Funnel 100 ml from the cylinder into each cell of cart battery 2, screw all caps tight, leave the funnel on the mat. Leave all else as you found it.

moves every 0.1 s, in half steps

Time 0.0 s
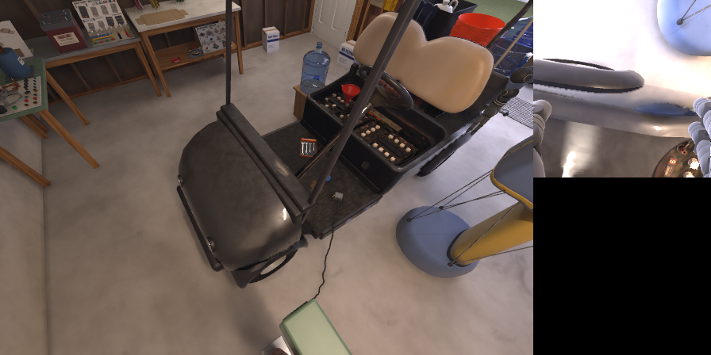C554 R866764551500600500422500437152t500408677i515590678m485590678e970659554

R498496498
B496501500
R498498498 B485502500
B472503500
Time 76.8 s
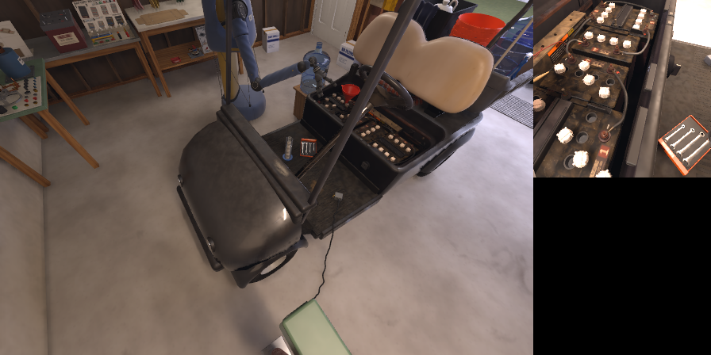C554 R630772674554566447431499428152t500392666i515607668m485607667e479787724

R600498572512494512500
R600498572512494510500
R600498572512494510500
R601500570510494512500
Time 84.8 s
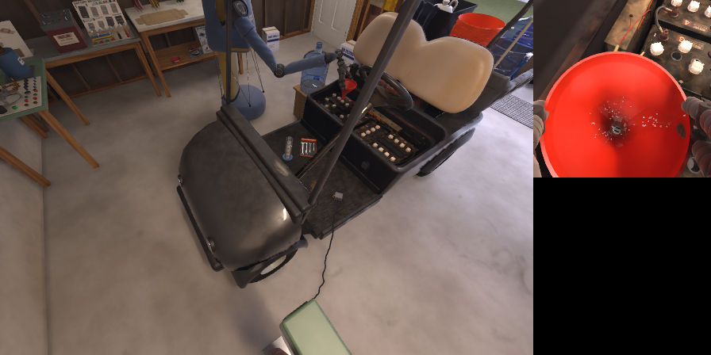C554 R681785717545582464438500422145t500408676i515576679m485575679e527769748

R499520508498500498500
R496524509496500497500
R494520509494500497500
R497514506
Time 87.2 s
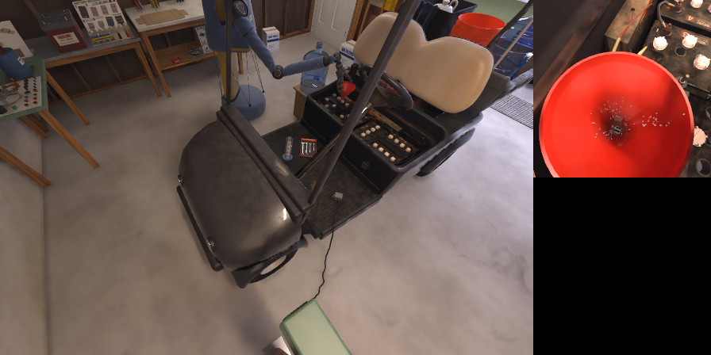C554 R680792718546580462438499422152t500391666i515607668m485607667e523772747

R483468515
R478458518
R478456518
R483464515
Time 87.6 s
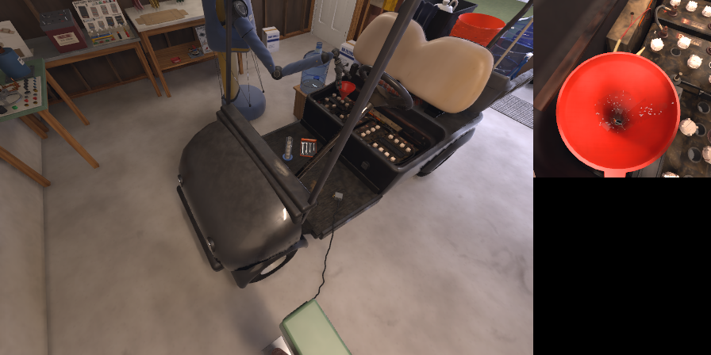C554 R676784722546580462438499422152t500391666i515607668m485607667e522773747

R490478510
hold
R498494502
hold
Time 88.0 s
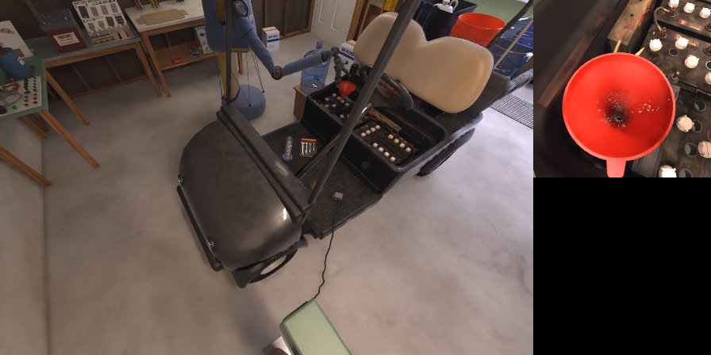C554 R674782723546580462438499422152t500391666i515607668m485607667e522773747

hold
R484494489498502500500t500508506i500491506m500492506
R466492475496502497500t500512508i500487508m500489508
R446488461495502495500t500512508i500487508m500488508
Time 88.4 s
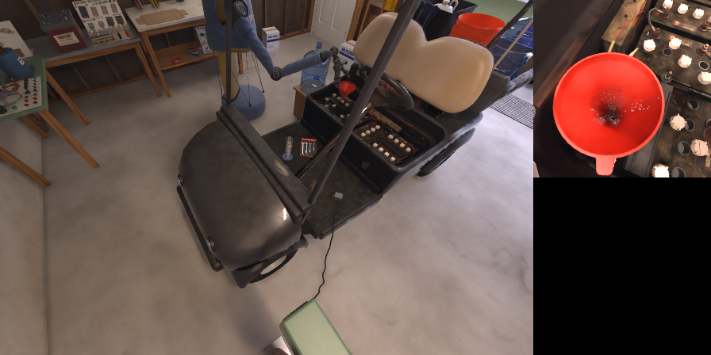C554 R671781720546579461437498422152t500397670i515601672m485602671e518775744

R430486452495504493500t500512506i500488506m500487506
R418482440494504491500t500510504i500490504m500487504
R409482434492504490500t500508502i500491502m500489502
R405482431491506492500t500505501i500487501m500488501
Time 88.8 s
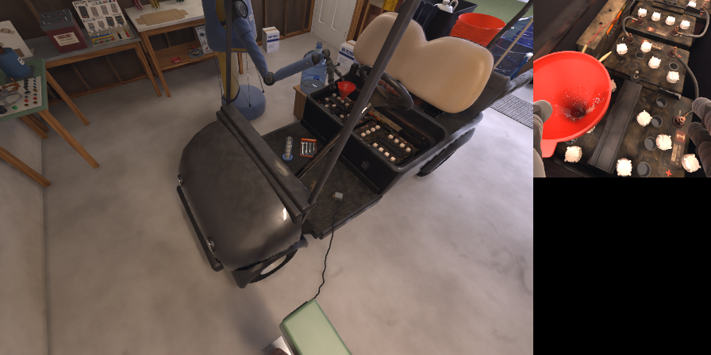C554 R653778707550574456435499424152t500411677i515587678m485586678e501782735

R405482431491506492500t500504500i500488500m500487500
R407482431492506490500t500507500i500489500m500488500e409518454
R406482429492506490500t500510500i500489500m500488500e408516458
R408482430491504492500t500510500i500489500m500495500e407516464
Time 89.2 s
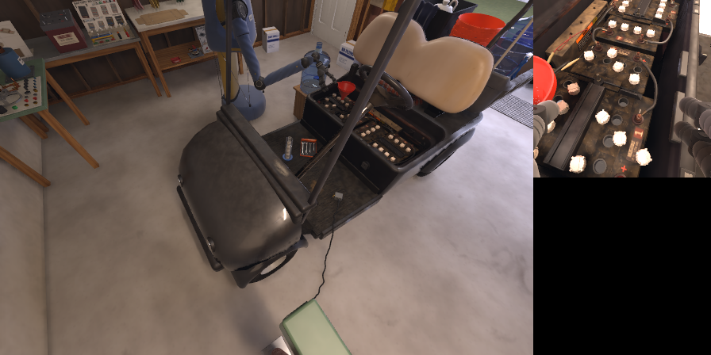C554 R632774691554567449432499427130t500419677i515572678m485571678e480787725

R407484431491504492500t500509500i500496500m500495500e408514470
R407488431492506490500t500508500i500496500m500496500e405512474
R409494432492506490500t500509500m500496500e402510477
R410504428491506492500t500499500e394500468
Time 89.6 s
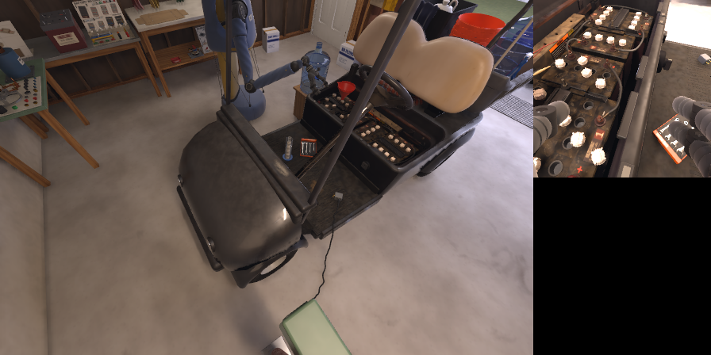C554 R611772675557560444430500429113t500430677i515566678m485565678e459791720

R412512428489506492500t500509501i500489500m500489501e387490460
R414520429488506490500t500503499i500499499m500499500e379478453
R416530429488506490500t500503500i500499500m500498500e377468450
R418538427488506490500t500500499i500505500m500504500e379462453
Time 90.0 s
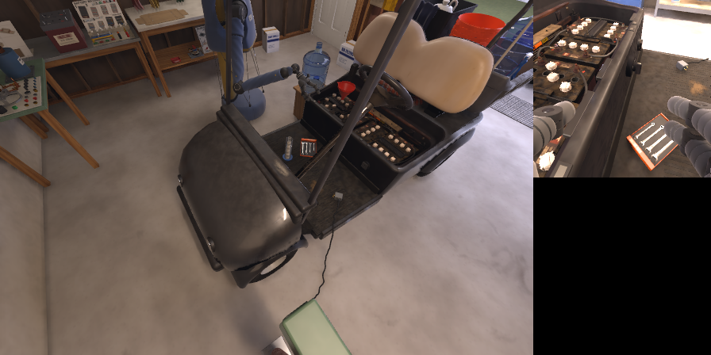C554 R592777659558552437427499432104t500435677i515561678m485561678e432787711

R418542427488506490500m500503500e387462464
R418544429488508490500e397466476
R418544429488508490500e407472488
R420546428488506490500e417478498
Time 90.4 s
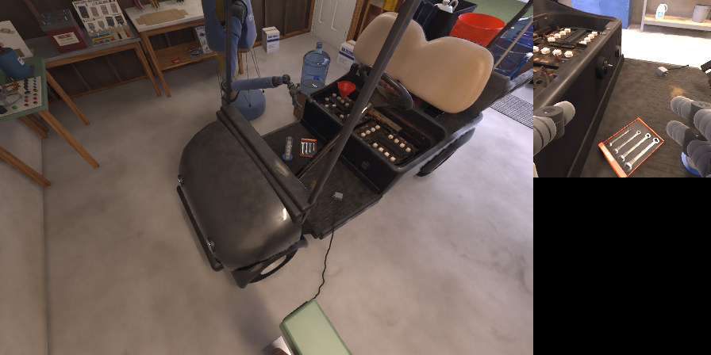C554 R574786642559541430424500435106t500435677i515564678m485564678e409780705

R422546430486506489500e426484506
R421550432486506489500e437490512
R425558435488508490500e449500521
R430566440486508489500e465508526
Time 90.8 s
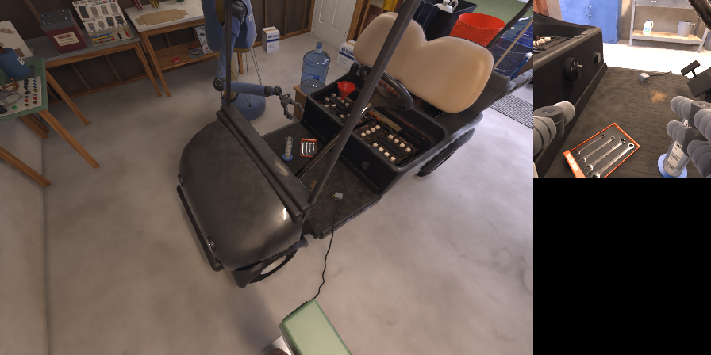C554 R557798626559530425421500439106t500435677i515564678m485564678e394777708

R433574445483508491500e476516530
R436582449483508491500e489526535
R440586452484508489500e503532537
R444590453484508489500e515536538
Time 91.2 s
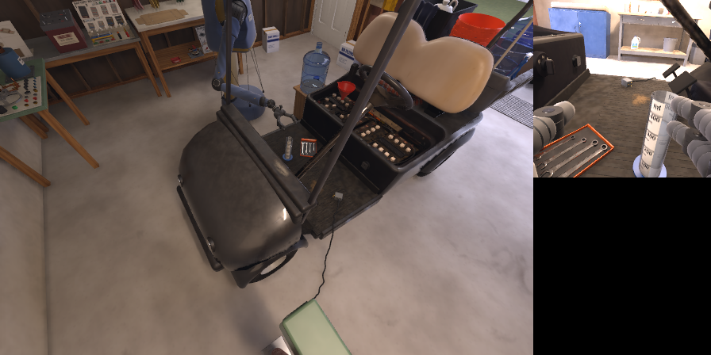C554 R543816614556516419418499443106t500435677i515564678m485564678e389781714

R445590455484508489500e527538538
R450582462486508489500e534538535
R457570467487506491500e537534529
R468552476491504494500e535526521
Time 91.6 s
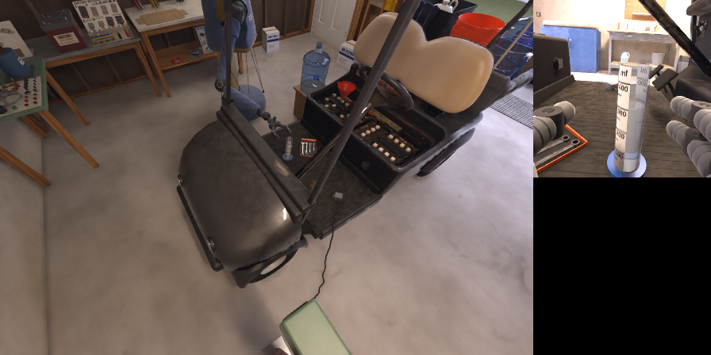C554 R531835604554503416416500446106t500435677i515564678m485564678e395788721

R479534484494504497500e528518515
R489514492e519512508
Re509506504
hold
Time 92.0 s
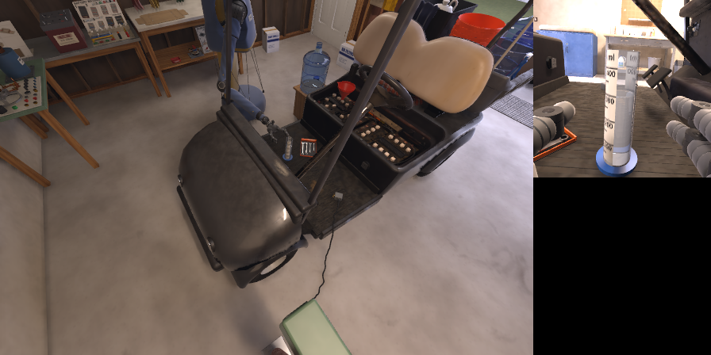C554 R528840602552500415415499448106t500435677i515564678m485564678e398790723

hold
R509506487t500505500i500497500m500496500
R519518473500500498500t500513500i500489500m500489500
R532526459i500489500m500489500
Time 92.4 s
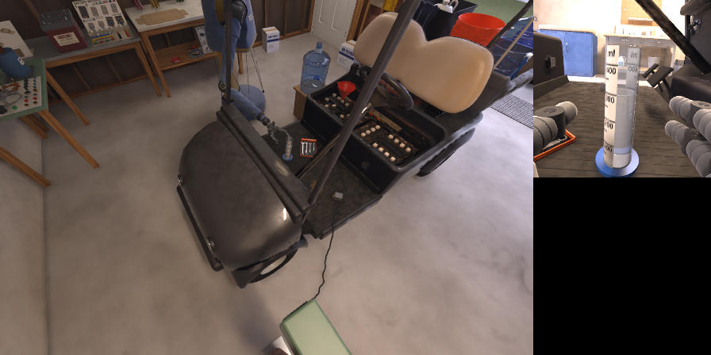C554 R531842599552500415415500448098t500440677i515561678m485560678e403791723

R536530450i500489500m500489500
R539522442i500488500m500488500e586502478
R537514442t500503500i500488500m500488500e582496473
R530504451t500505500i500488500m500488500e569494479
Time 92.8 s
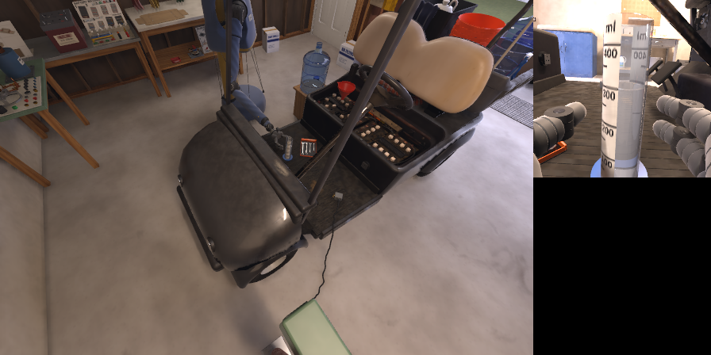C554 R539848586552499415415500448076t500448677i515546678m485546678e421792719

R520500467t500511500i500488500m500488500e550494485
R509496483t500512500i500488500m500488500
Rt500512500i500494500m500499500
Rt500512500i500502500m500502500
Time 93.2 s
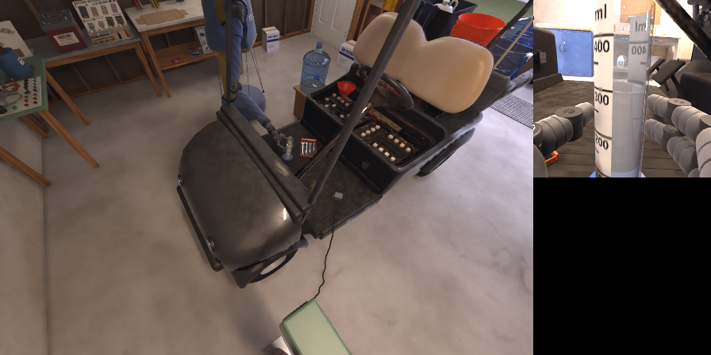C554 R542849581552500415415500448054t500459677i515535679m485536679e426791717

Rt500504499i500495499m500494499
Rt500512496i500484496m500483496
R500494500t500520493i500474493m500473493
Rt500525492i500475493m500475493
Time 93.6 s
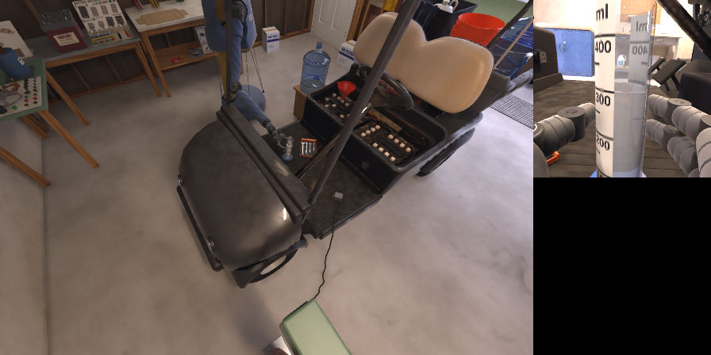C554 R542849581552500415415500448051t500461676i515535678m485535678e426791717

R502492502t500527492m500475493
R502476502
R502454502
R505428507m500476493
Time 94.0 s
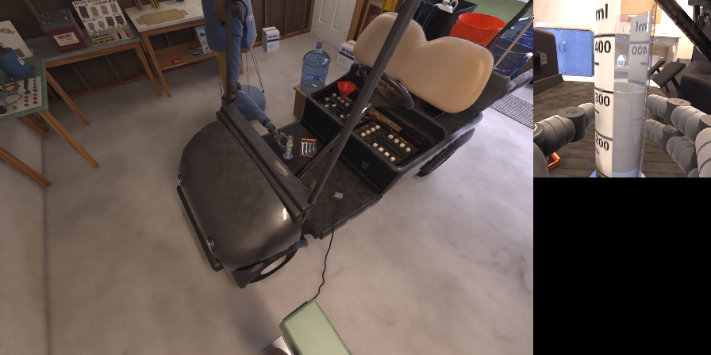C554 R542845581552500415415500448050t500462676i515534678m485535678e423790716

R513410517498498500500e457482482
R526408533498494500500e459480480
R540412544500492500500e468484484
R547416552500492498500e478486488
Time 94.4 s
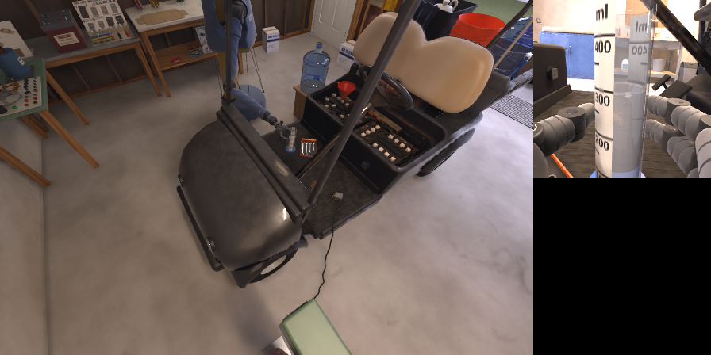C554 R548826588555501416416500445050t500462676i515534678m485535678e413786712

R549416554498490498500e484486487
R547414554498490500500e487486485
R547414552498490500500e490486486
R549416554498490500500e497488485
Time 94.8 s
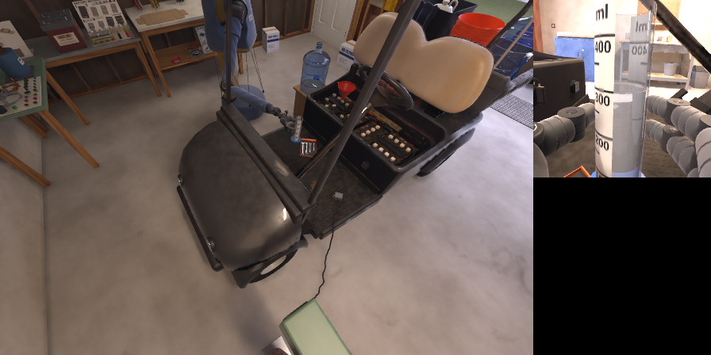C554 R559808600560501420420500440050t500462676i515534678m485535678e408783709

R548418556498490498500e501488486
R550422558498490498500e505490487
R552424561498490500500e509492487
R553428563500490500500e512492488
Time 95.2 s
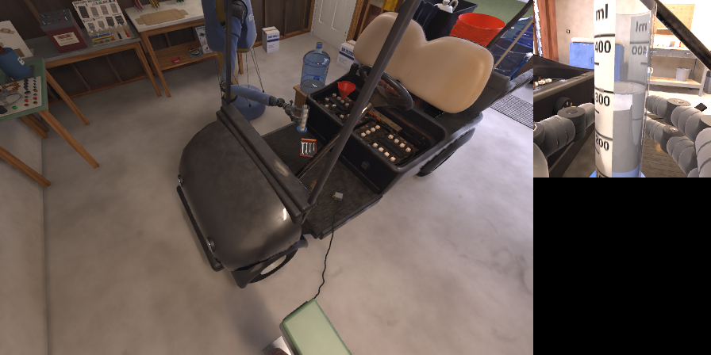C554 R571792613565500424424500435050t500462676i515534678m485535678e409780707

R555432565500488500500e515492487
R557434566498486498500e519494487
R556436568498486498500e522496490
R556440570500488500500e524496490
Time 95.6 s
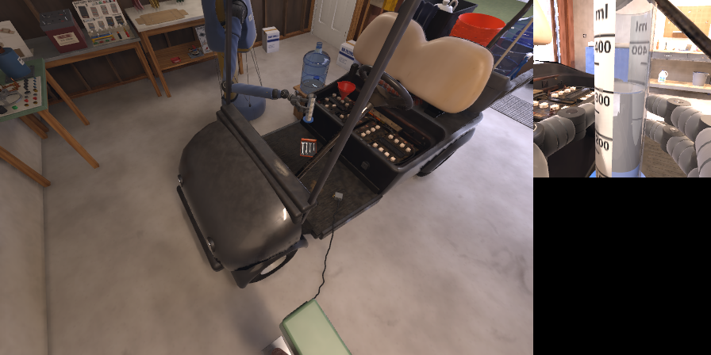C554 R584778628572500431431500428050t500462676i515534678m485535678e412779704

R558442572500488500500e530496491
R560444572498486500500e534498492
R562448573498486500500e538502495
R562456571500488498500e543506500
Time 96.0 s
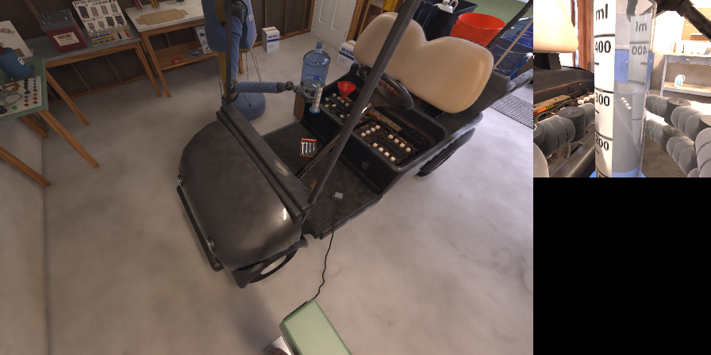C554 R598768644578500437437499422050t500462676i515534678m485535678e420780703

R566464572500488498500e550508503
R570472572500488500500e557512509
R572478573500490500500e562514516
R574484573500490500500e565516521
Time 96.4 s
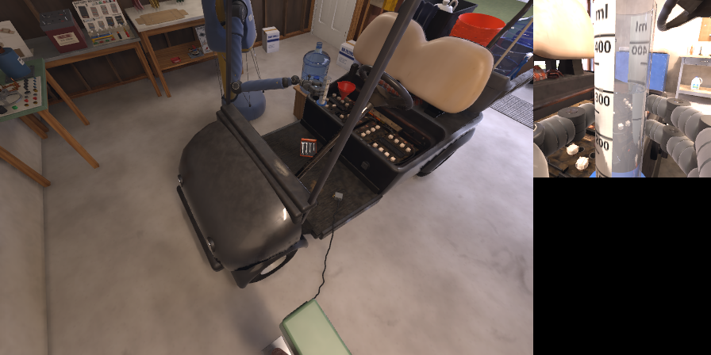C554 R614762660583500444444500417050t500462676i515534678m485535678e433783706

R576490573498490500500e567518523
R575494575498490500500e570518526
R575494575500492500500e570514528
R574496571500492498500e568512529
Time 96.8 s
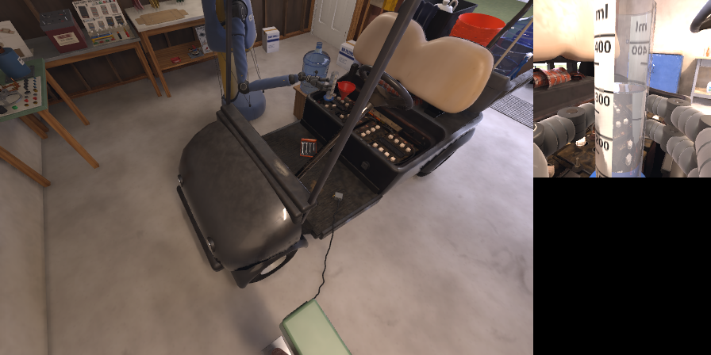C554 R632762676586500449449500414050t500462676i515534678m485535678e449787712

R571498566500490500500e562508528
R562502561500490502500e555506523
R555504553495492503500e548502517
R547512543488496512500e543494508
